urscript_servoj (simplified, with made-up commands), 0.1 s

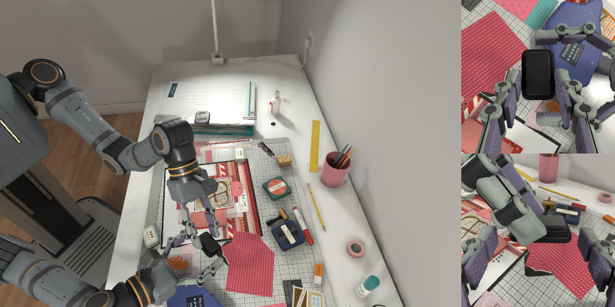R joints 47 -13 59 60 -72 113, 686 103 135, 29 93 -24, 96 -29 0, 84. L joints 50 -3 86 19 -103 -2, 678 119 161, 49 -36 -79, -29 -93 24, 36. Torso joints 493. Camera 891 -70 743, -37 54 -75, 85 53 -4
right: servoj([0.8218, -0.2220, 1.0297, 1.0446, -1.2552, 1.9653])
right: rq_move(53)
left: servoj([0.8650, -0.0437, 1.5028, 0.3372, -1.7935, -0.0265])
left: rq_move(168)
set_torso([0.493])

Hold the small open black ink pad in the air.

right: servoj([0.8247, -0.2234, 1.0210, 1.0442, -1.2517, 1.9620])
right: rq_move(149)
left: servoj([0.8645, -0.0430, 1.5024, 0.3377, -1.7926, -0.0268])
left: rq_move(255)
